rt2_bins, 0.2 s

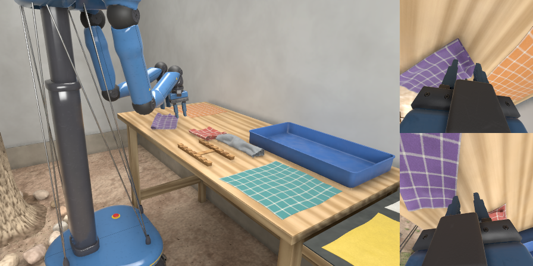R 439 9 61, 11 -7 -99, 97 -21 12, 34. L 457 227 60, 8 -4 -100, 95 30 7, 38. Base. Camera -301 -1316 478, 52 79 -32, 84 -54 1

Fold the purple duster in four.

0 134 134 130 130 131 143 164 123 133 130 130 125 99 151 128 128 128
